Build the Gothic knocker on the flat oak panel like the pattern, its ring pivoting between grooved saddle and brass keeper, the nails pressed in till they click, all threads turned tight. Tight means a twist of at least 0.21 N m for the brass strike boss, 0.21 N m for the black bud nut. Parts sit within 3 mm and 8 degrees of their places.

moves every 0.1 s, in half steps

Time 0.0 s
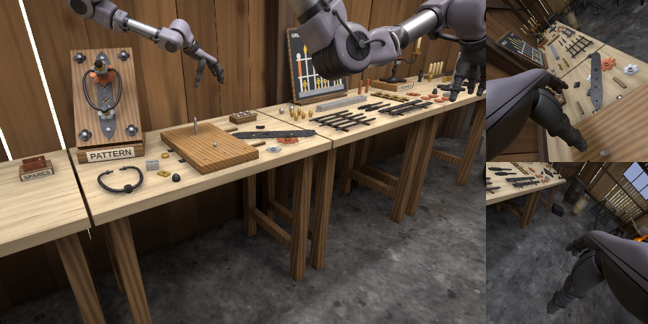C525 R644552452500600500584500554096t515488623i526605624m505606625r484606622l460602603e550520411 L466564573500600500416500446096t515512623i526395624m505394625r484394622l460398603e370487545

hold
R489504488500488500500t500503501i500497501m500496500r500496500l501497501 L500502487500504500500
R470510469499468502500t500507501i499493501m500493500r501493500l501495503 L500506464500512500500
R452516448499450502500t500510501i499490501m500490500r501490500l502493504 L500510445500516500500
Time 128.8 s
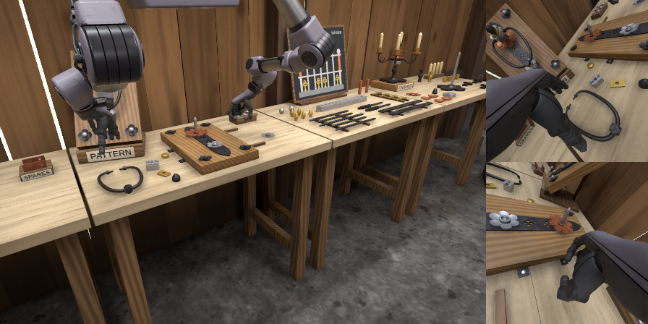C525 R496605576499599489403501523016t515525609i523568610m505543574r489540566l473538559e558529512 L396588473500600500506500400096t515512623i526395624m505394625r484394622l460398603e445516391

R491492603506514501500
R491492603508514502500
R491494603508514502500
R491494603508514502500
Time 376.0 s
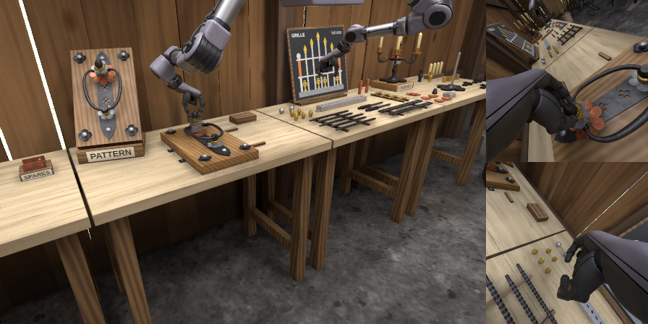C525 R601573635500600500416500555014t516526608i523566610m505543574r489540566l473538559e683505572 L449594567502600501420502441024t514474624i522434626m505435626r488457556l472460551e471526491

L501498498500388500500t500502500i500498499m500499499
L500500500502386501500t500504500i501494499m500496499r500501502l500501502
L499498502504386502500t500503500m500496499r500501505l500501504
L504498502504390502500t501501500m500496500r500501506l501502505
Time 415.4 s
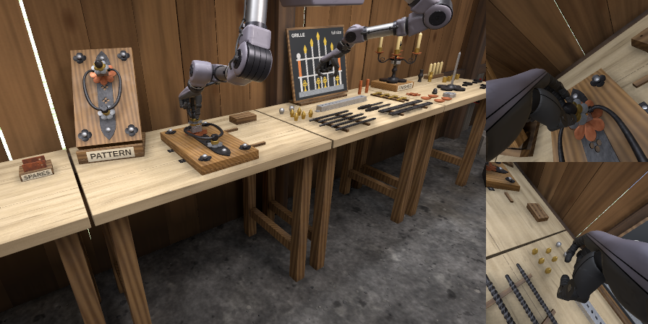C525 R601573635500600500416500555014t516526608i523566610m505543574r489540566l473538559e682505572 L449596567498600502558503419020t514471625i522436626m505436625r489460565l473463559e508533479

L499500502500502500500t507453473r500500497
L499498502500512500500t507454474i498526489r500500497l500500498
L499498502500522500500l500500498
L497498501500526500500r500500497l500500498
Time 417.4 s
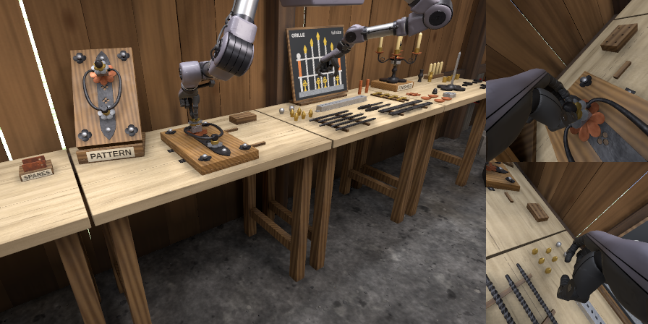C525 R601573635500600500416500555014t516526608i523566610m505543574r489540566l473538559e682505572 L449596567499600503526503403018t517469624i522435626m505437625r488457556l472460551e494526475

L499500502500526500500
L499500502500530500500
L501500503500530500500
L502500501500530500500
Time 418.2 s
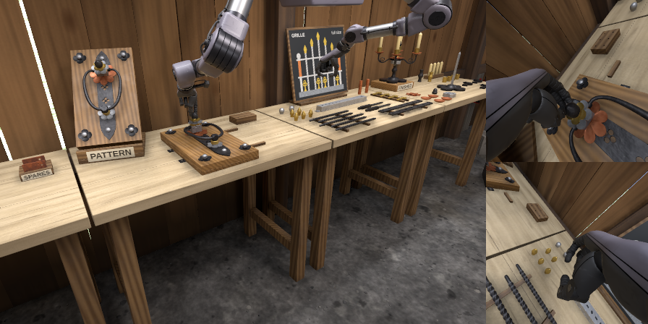C525 R601573636500600500416500555014t516526608i523566610m505543574r489540566l473538559e682505572 L448595568499600504510504401000t505447615i522440625m505441623r488457556l472460551e488524475

Lt514478487i498524490m500519491
L501500494500500500500
Lm500522489
L503502490t510481487i498523489m500524487
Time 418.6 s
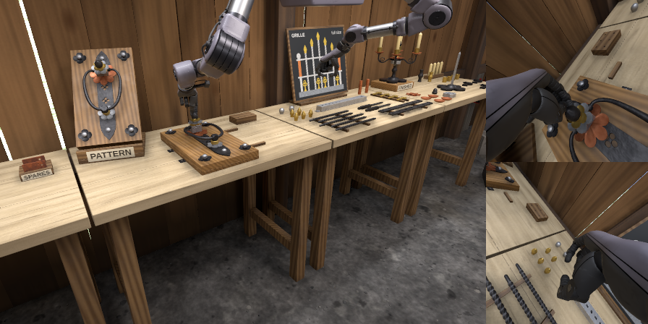C525 R601573636500600500416500555014t516526608i523566610m505543574r489540566l473538559e683505572 L448595569499600505510505401000t510442615i521445624m505439626r488457556l472460551e489525475

Lm500525486
hold
L503502486t507486491i498520490m500523487r500501501
L504502482496500498500t503503502i499508496m500512493r500502504l500501503
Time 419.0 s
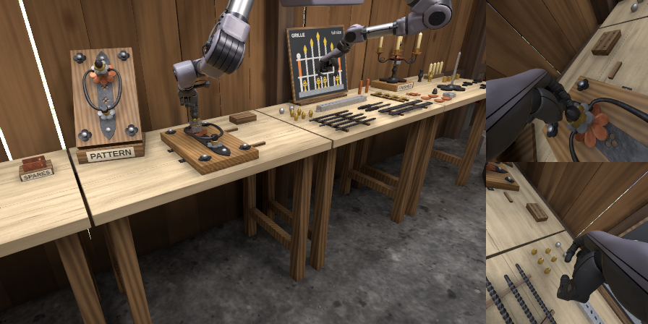C525 R601573636500600500416500555014t516526608i523566610m505543574r489540566l473538559e682505572 L448595569499600505510505401000t511440613i521444625m505439626r488457556l472460551e489525475

L505502480t504526510i501492500m500497498r500501505l501502507
Lt502536511i501487501m500491499r500503507l500501506
L503500486t503538511i501487500r500502507l500501505
L508492484t502544510i501492500r500501505l500500503
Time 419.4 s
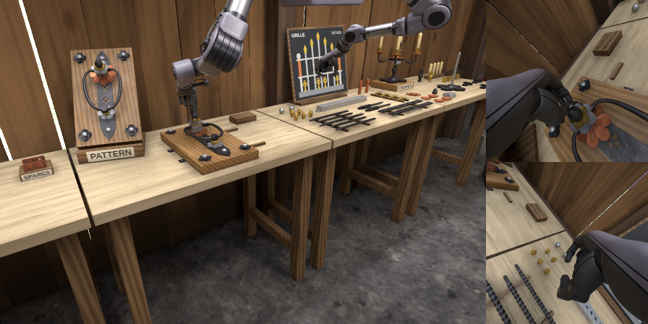C525 R601573636500600500416500555014t516526608i523566610m505543574r489540566l473538559e682505572 L447593569499600505510505401003t513449616i523430625m505431625r489460564l473462558e488524475

L511486478t502546509r500500503
L511486478t504547507
L510488480t506546505
L504476497t502505501
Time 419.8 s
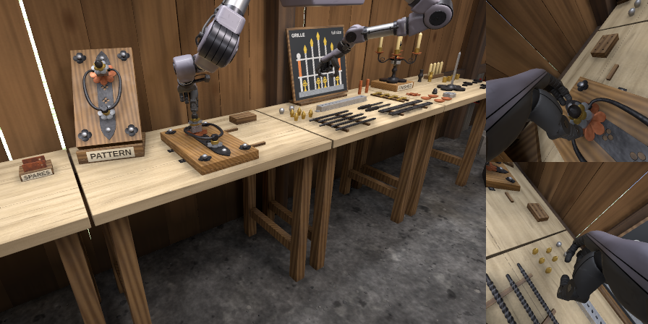C525 R602573635500600500416500555014t516526608i523566610m505543574r489540566l473538559e682505572 L449589566500600503510503401053t517498624i523430625m505430625r489460566l473462559e485520471

L496476503t499485500
L500488500t497479500
hold
hold
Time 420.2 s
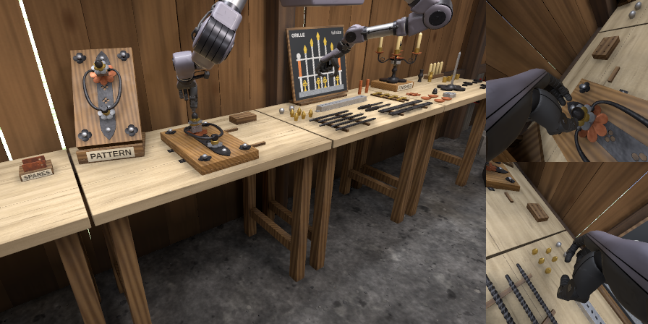C525 R601573635500600500416500555014t516526608i523566610m505543574r489540566l473538559e683505572 L449587566500600503510503401033t515478624i523430625m505430625r489460566l473462559e482517470

hold
Lt500499500
hold
L499500502
L501500503
hold
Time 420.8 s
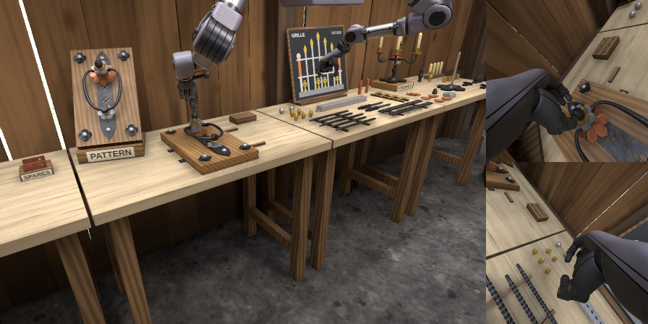C525 R601573635500600500416500555014t516526608i523566610m505543574r489540566l473538559e682505572 L449587567500600503510503401032t515477624i523430625m505430625r489460566l473462559e482517470

hold
hold
L500512500
L500522500
L500526500
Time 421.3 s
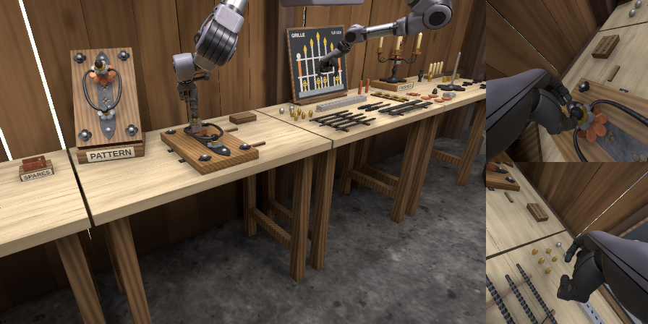C525 R601573635500600500416500555014t516526608i523566610m505543574r489540566l473538559e682505572 L449589567500600503510503401032t515477624i523430625m505430625r489460566l473462559e484519471

L500528500
L500526500
L502522501500496500500
L500510500500480500500
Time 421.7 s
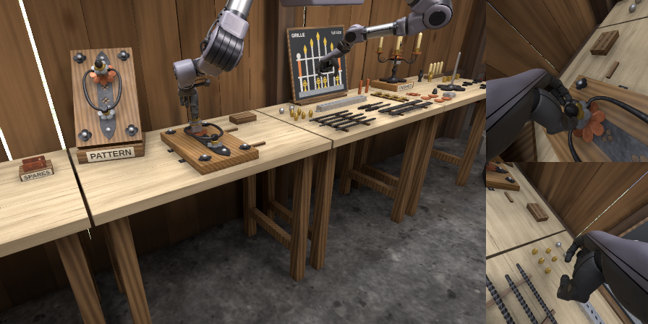C525 R601573635500600500416500555014t516526608i523566610m505543574r489540566l473538559e682505572 L449595567500600503511503401032t515477624i523430625m505430625r489460566l473462559e488524474

L500500500500460500500
L503500499499440502500
L502502501499430502500t500498500m500502500
L502504501500434500500t500495500i500503501m500505500
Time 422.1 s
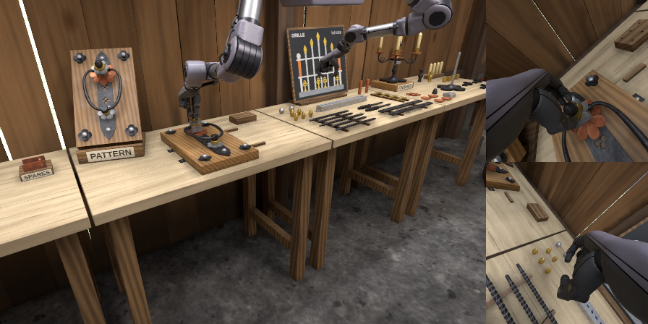C525 R601573635500600500416500555014t516526608i523566610m505543574r489540566l473538559e682505572 L449595567499600502549503413032t515477624i523430625m505430625r489460566l473462559e503531477

L499502502500448500500m500505500
L500500500499472502500t500495500i500504500m500505500
L500500500499490502500t501500500i499506500m500505500
Lt500501500i499506500m500501500
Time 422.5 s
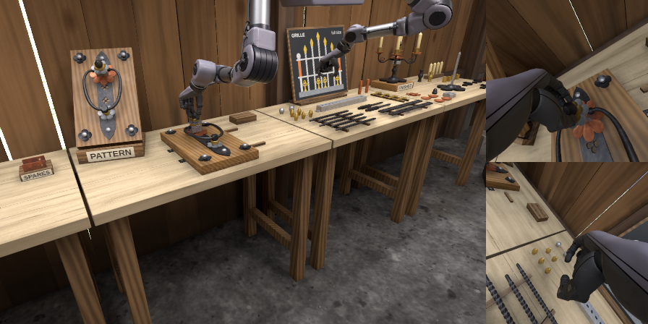C525 R601573635500600500416500555014t516526608i523566610m505543574r489540566l473538559e682505572 L449595567498600502568503427023t515473625i522434625m505435626r489460566l473462559e512534482

Lt500499500i500501500
Lt501480494i499507497m500508496r500500499l500500499
Lt504463485i499515494m500517492r500500497l500500497
L500500500500502500500i499516494
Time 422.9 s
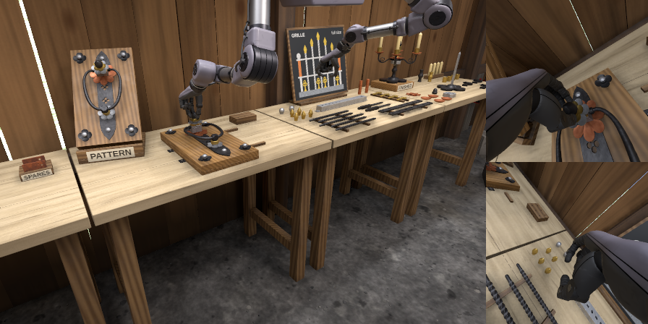C525 R601573635500600500416500555014t516526608i523566610m505543574r489540566l473538559e682505572 L449596567498600502568503427020t515471624i522435625m505437625r489460565l473462558e512534482

L499498502500512500500i499517494m500517492r500500497
L499498502500522500500t504466485i499518494r500500497l500500498
L499498502500526500500t504463483i498519493m500518491l500500498
L499498502500526500500t504459479i498521491m500520490r500500497l500500498
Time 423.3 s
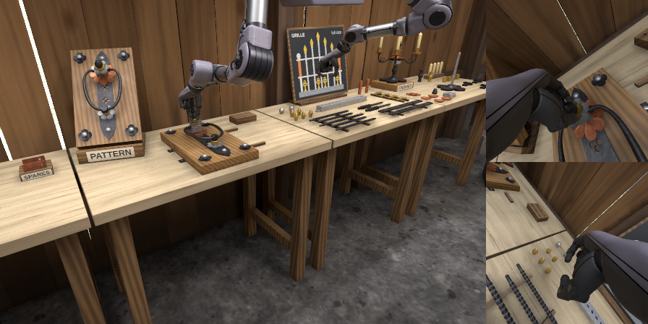C525 R601573635500600500416500555014t516526608i523566610m505543574r489540566l473538559e682505572 L449596567498600502560503420019t516470624i522435625m505438625r489460562l473462556e508533480

L499500502500526500500t504456476i498524490m500521489r500500497l500499498
L501500503501526498500l500499498
L501498503503520499500r500499497l500499498
L503498504502514501500l500499498
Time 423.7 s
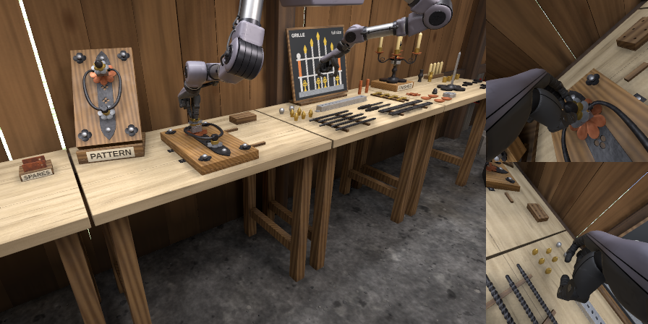C525 R601573635500600500416500555014t516526608i523566610m505543574r489540566l473538559e682505572 L448596566499600502544503410018t517470624i522435625m505439625r489460558l473461553e501530477

L503498504500512500500
L503498504501510498500t502457476r500499499
L503498504501510498500
L503498504500510500500
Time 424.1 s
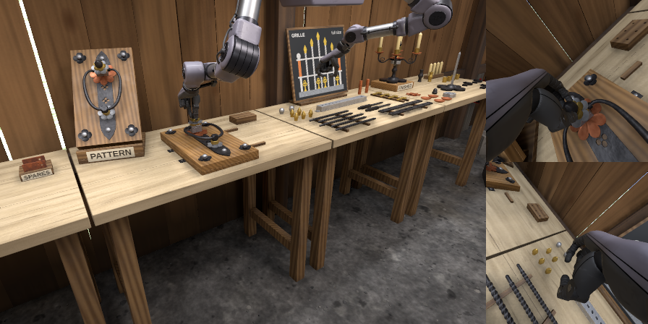C525 R601573635500600500416500555014t516526608i523566610m505543574r489540566l473538559e682505572 L448596566499600502538503408018t518469624i522434625m505439625r488459556l472460552e499529476

L502500501500498500500t501457477i498525490m500519490r500498499l500499499
hold
hold
hold
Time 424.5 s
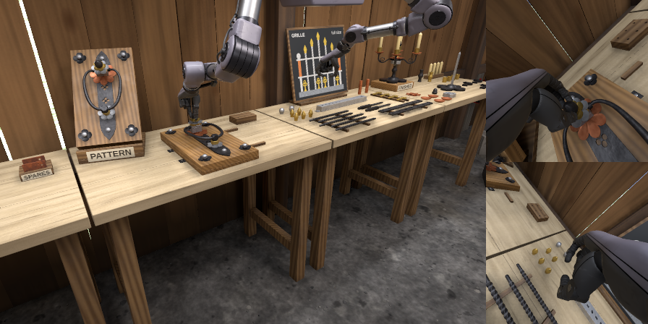C525 R601573635500600500416500555014t516526608i523566610m505543574r489540566l473538559e682505572 L448596566498600502539503408018t518469624i522434625m505439625r488457555l472459551e499529476

hold
L501500503500512500500t500457477
L501500503500522500500
L501500503500528500500
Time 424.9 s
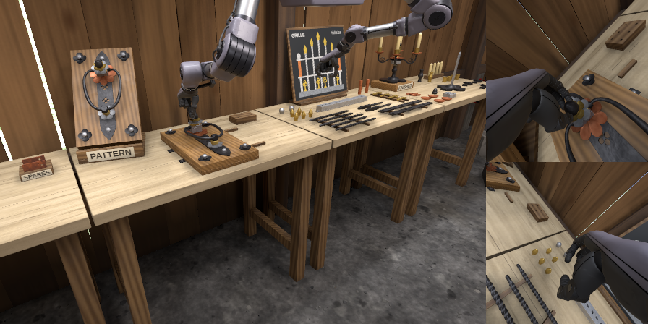C525 R601573635500600500416500555014t516526608i523566610m505543574r489540566l473538559e682505572 L447596566498600503529503404008t505462621i522435625m505443623r488457555l472459551e497528475

L505500503501528498500
L511502496499528497500t514473484i498524490m500517491
L508506488496526498500t512479487
L507508486496516498500
